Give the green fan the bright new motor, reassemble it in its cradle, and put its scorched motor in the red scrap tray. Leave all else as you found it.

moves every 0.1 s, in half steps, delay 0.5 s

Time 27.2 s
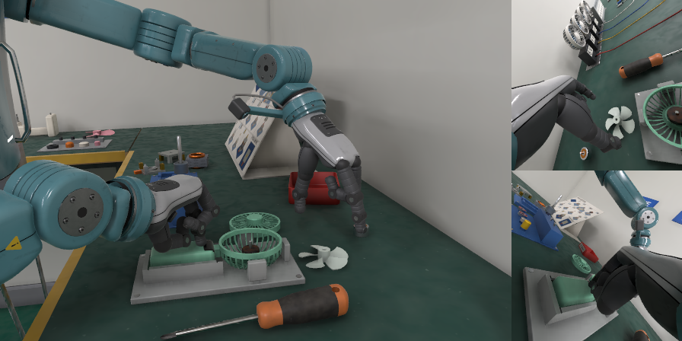C514 R480556376528586543548449571000t521544580i517549625m506544574e414533279 L524552384500600500435500576064t518507624i515398625m506457574e458489451

L482496497500504500500t500488502i500514502
L460500493500512500500t500486501i500517501
L435502488498520499500i500513500
L415504484498524499500t500492499i500511500
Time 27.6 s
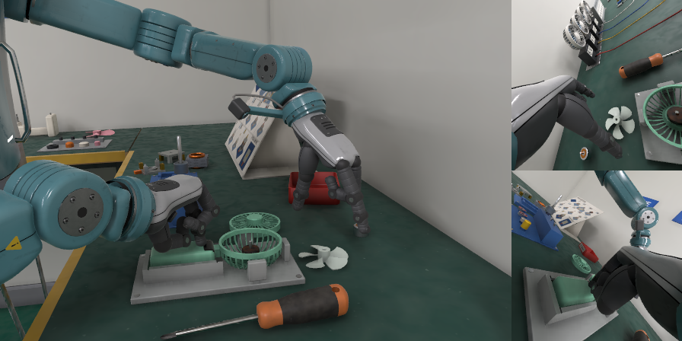C514 R480556376528586543548449571000t521544580i517549625m506544574e414533279 L524552384500600500435500576071t515512623i515395624m506457574e458489451

L407504484498526499500t500490500i500513500
L411504485498524499500t500487500i500512500e481504536
L438516491498518501500t500488500i500510500e486506521
L469526493498510501500t500490500i500505500e492512506
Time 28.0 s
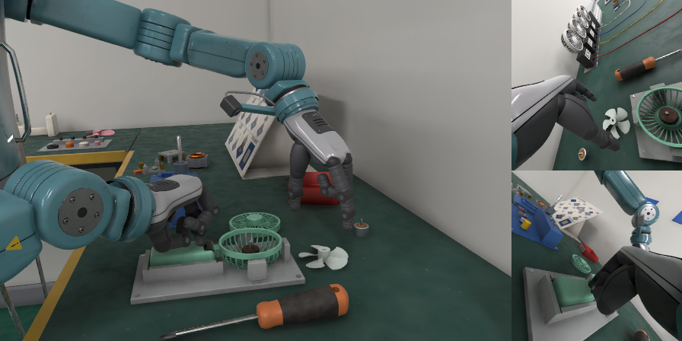C514 R480556376528586543548449571000t521544580i517549625m506544574e414533279 L520550384500600500438500578054t515501625i515408626m506457574e457489454

L490522497t500502500i500501500
Lt500498499i500506499m500500499
Lt500499500i500501500m500499500
Lt500495500i500503500
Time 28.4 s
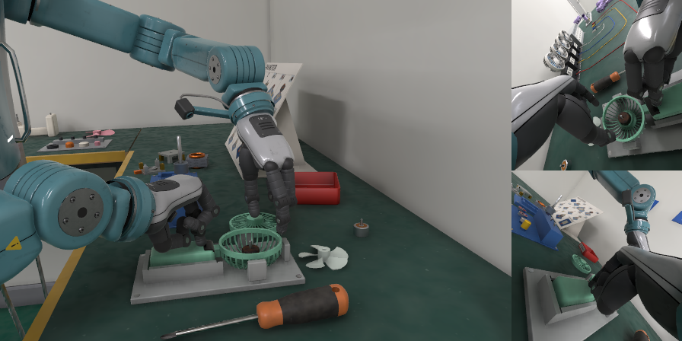C514 R480556376528586543548449571000t521544580i517549625m506544574e414533279 L501551380502600498453502588035t515490625i515423625m506457574e453491463

Lt500495500m500500501
Lt500495500
Lt500498500i500502500
Lt500495499i500506499m500500498
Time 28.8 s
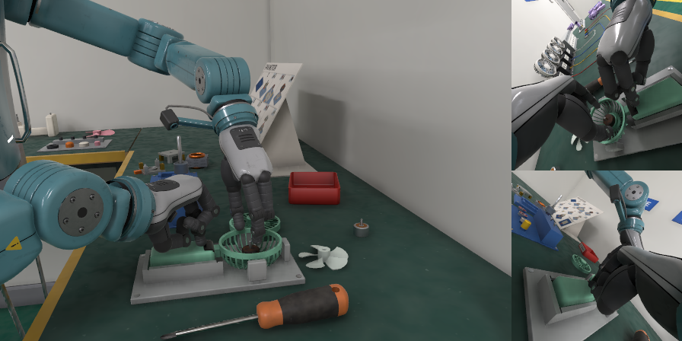C514 R480556376528586543548449571000t521544580i517549625m506544574e414533279 L496554380502600497457503590025t515483624i515430625m506457574e451492464

Lt499500500i499500500m500500499
Lt500496499i500503499
Lt500500501i500497500m500500501
hold
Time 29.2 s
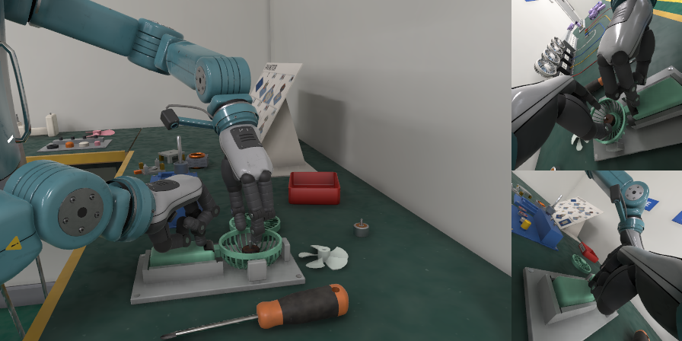C514 R480556376528586543548449571000t521544580i517549625m506544574e414533279 L496554380502600497457503590020t516479624i516431625m506456575e451492464

hold
L502516501
L502528501
L502534501
L504530501
